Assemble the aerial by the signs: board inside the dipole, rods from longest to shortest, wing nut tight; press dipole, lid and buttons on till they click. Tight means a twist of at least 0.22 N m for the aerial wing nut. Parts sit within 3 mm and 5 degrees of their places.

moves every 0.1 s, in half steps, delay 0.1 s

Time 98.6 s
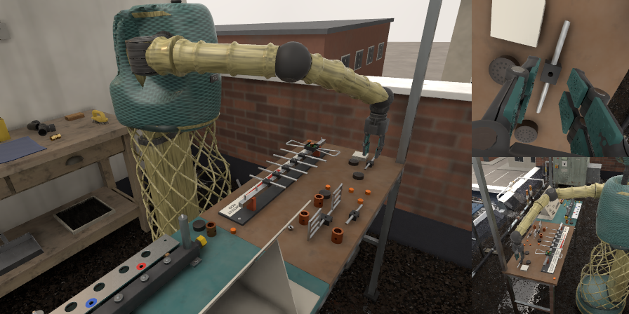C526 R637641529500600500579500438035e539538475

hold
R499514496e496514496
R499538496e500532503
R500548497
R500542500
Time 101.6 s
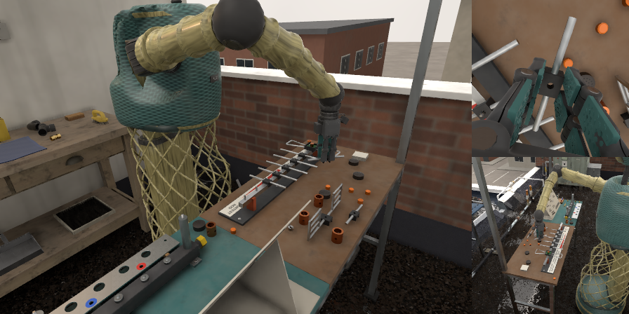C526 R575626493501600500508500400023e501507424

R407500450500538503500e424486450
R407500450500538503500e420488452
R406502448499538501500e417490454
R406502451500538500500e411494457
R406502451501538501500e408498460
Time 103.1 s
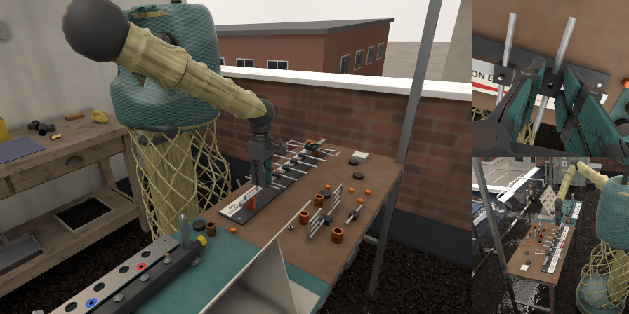C526 R515629459500600500437500423023e435506395

hold
R481504509
R467508517
R477510513499500499500
R493510507
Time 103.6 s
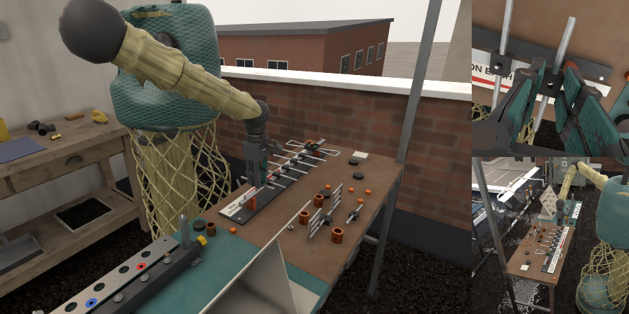C526 R510630461500600500437500423023e434507395

R501512501
R503512500
R500514500e503512497
R497516500e504512499
R500520500e507512499
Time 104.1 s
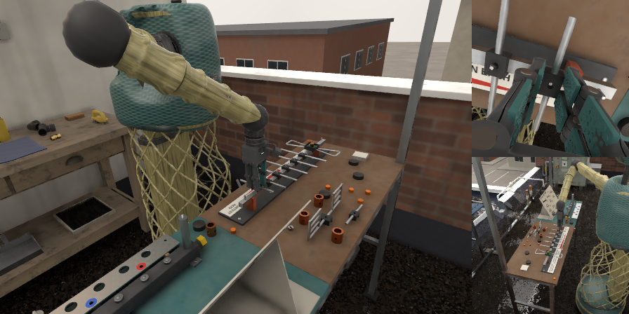C526 R510634461500600500437500422023e435509395

R501520501e506510497
Re506508500
R499502501
hold
hold
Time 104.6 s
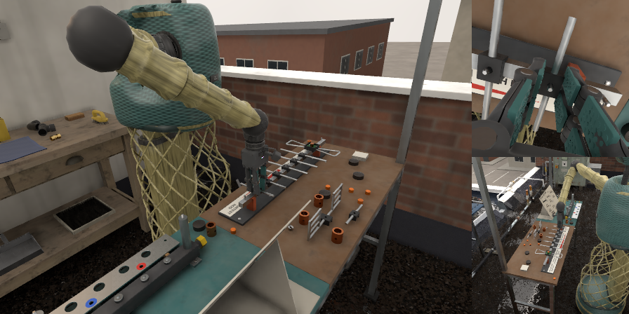C526 R510637461501600500437500422023e436511394

hold
hold
R501500501500500500510
R501500501500500500508
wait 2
R500486500
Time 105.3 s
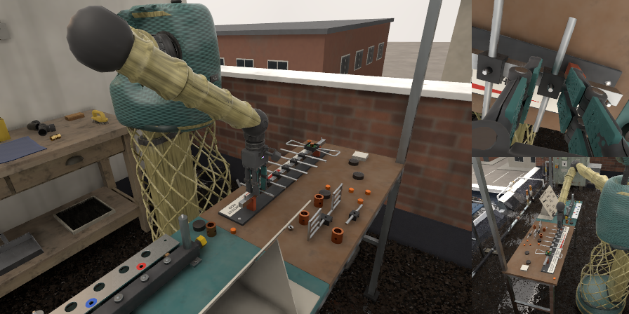C526 R510637461500600500437500422031e436511394

R500460500
R514440498500492500504
R536434491499482501500e501462507
R554444488499474501500e519468509
R563464485500468500500e535474511
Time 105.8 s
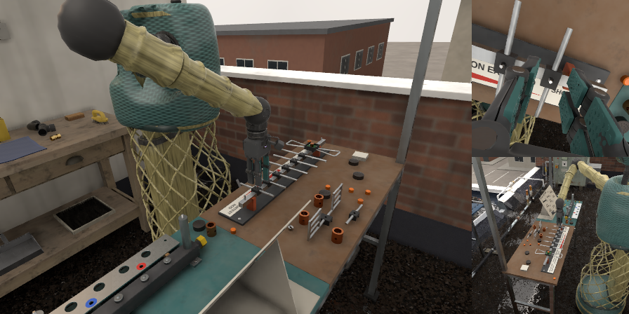C526 R513626460501600500442500418035e434505395

R566480483500464500500e542480510
R564488481500464500500e546488512
R564492484500464500500e546492512
R567496484500464500500e548496510
R566500483500464500500e548500510
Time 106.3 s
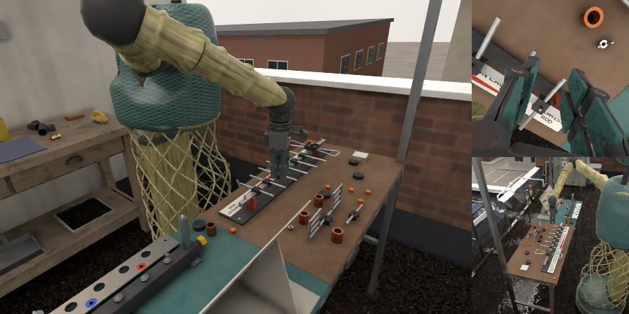C526 R531620456500600500472500404035e445500398

R567502481499464499500e549506512
R567504481499464499500e546508512
R566508483500464500500e546510512
R566510483500464500500e546512512
R563512483499464499500e548514513
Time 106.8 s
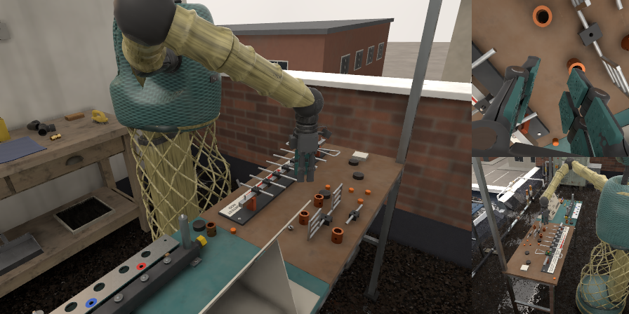C526 R550621451500600500506500400035e459501402

R563514483499464499500e543516512
R564514484499464499500e545520513
R561518484499464499500e546524514
R563522483499464499500e542526513
R561524484501464499500
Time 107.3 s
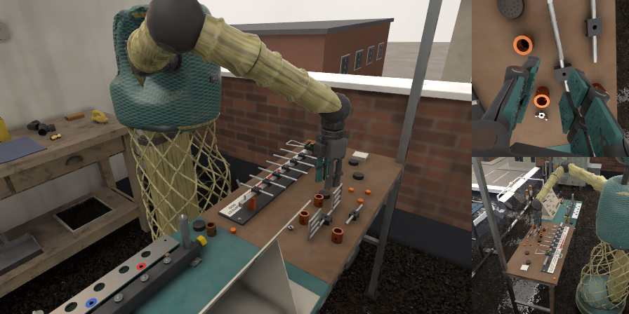C526 R567625446500600500540500408035e472506406

R560528485500464500500
R559534484499466499500
R557542485499466499500e543544517
R547548489499472499500
R530550491500482497500
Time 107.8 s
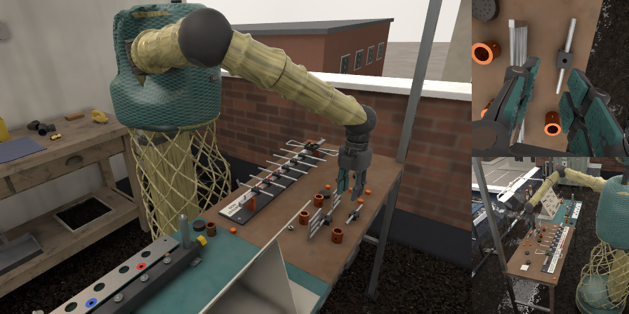C526 R584634442499600500568501427035e485516411

R517538495500492497500
hold
R501502501
hold
hold
